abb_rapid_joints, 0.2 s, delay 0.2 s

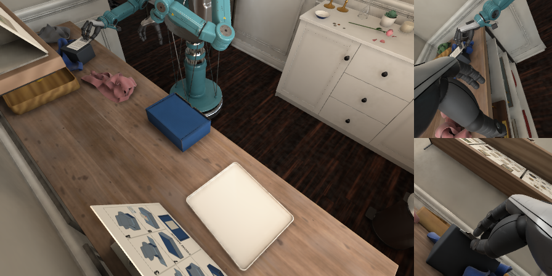R joints 15 33 -18 97 10 3 24, 602 -234 883, 80 29 -53, 50 18 85, 6, tips 16 36 124, 21 56 126, 4 57 125. L joints 58 47 -45 125 77 -78 -4, 419 126 954, 0 -1 -100, -37 93 -1, 80, tips 15 1 125, 21 -94 125, 4 -94 126. Torso joints 268. Base. Camera 1022 1070 1575, -45 -40 -80, -69 72 3
T_ROB_R: MoveAbsJ [15.0,32.9,-17.7,96.8,9.8,3.4,23.7], vmax, fine, tool0;
T_ROB_R: g_MoveTo 5.9;
T_ROB_R: Set_thumb [15.6,35.6,124.3];
T_ROB_R: Set_index [21.3,55.6,125.5];
T_ROB_R: Set_middle [3.9,57.3,125.2];
T_ROB_L: MoveAbsJ [58.3,46.8,-44.7,125.3,76.8,-77.9,-3.8], vmax, fine, tool0;
T_ROB_L: g_MoveTo 79.6;
T_ROB_L: Set_thumb [15.0,0.5,124.6];
T_ROB_L: Set_index [20.9,-94.3,125.2];
T_ROB_L: Set_middle [3.9,-93.9,125.5];
Set_torso [268.2];
Set_base [0.0,0.0,0.0];

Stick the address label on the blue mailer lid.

T_ROB_R: MoveAbsJ [15.1,32.9,-17.7,96.8,9.8,3.4,23.7], vmax, fine, tool0;
T_ROB_R: g_MoveTo 0.0;
T_ROB_R: Set_thumb [15.8,41.9,123.5];
T_ROB_R: Set_index [21.3,50.6,125.6];
T_ROB_R: Set_middle [3.9,52.2,124.7];
T_ROB_L: MoveAbsJ [58.3,46.8,-44.7,125.2,76.8,-77.9,-3.8], vmax, fine, tool0;
T_ROB_L: g_MoveTo 80.0;
T_ROB_L: Set_thumb [15.1,0.2,124.6];
T_ROB_L: Set_index [20.9,-94.3,125.3];
T_ROB_L: Set_middle [3.9,-93.5,125.5];
